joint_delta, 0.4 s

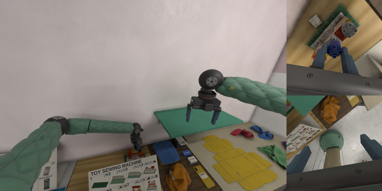R joints 94 52 -74 124 -77 105 -106, 610 -200 581, 0 0 -100, 0 -100 0, 110. L joints 78 41 -103 97 77 -71 21, 771 186 138, 0 0 -100, -62 -78 0, 30. Torso joints 854. Base. Camera 158 15 873, 92 16 -36, 17 -99 0

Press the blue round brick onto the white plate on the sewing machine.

L499501500499499501499487 B500500500
